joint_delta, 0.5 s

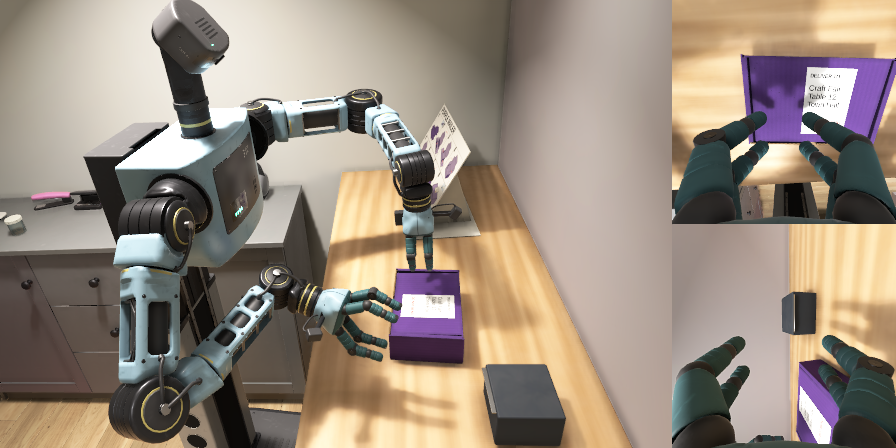R joints 5 49 -59 141 -43 -82 -104, 425 -174 1010, 95 -13 -30, -30 -3 -95, 80, tips 18 -48 131, 19 48 131, -19 48 131, -19 -48 131. L joints 89 30 -96 98 -95 82 -20, 477 81 997, 6 0 -100, 4 -100 1, 36, tips 18 26 131, 19 -26 131, -19 -25 131, -19 25 131. Torso joints 771. Base. Camera 526 -849 1643, -21 84 -51, 98 19 -9

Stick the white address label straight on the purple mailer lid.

R499500500499499500501501t500500500i500500500m500500500r500500500 L522666514566521524397552t500527500i500473500m500472500r500527500
